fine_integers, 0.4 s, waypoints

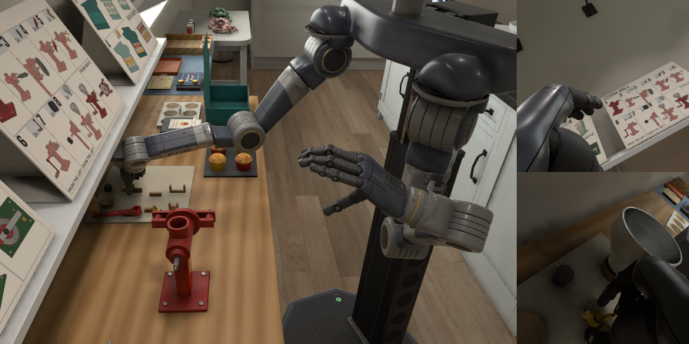R 619 -406 25, 9 -10 -99, -5 -99 10, 15, tips 15 25 124, 15 67 125, 7 43 75, -10 40 66, -21 39 60. L 343 233 382, 71 -58 -40, -34 21 -92, 96, tips 15 12 123, 21 -106 124, 4 -106 125, -13 -107 122, -28 -104 102. Base. Camera 670 742 781, -33 -78 -54, -93 37 2
61916,-40554,2526,30376,-763,1359,1491,1517,2548,12409,1540,6744,12524,655,4334,7454,-974,4014,6579,-2147,3942,5960,34298,23279,38158,-10467,20603,-13931,9600,1503,1199,12309,2109,-10568,12423,401,-10622,12529,-1253,-10689,12155,-2813,-10438,10221,0,0,0

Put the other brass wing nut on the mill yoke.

61938,-40510,2442,30402,-754,1336,898,1517,2948,12409,1540,6344,12524,645,4310,7422,-976,4016,6576,-2130,3952,5962,34282,23336,38151,-10513,20611,-13949,9600,1501,1196,12309,2112,-10564,12424,401,-10618,12530,-1257,-10691,12154,-2817,-10435,10223,-4,-31,0
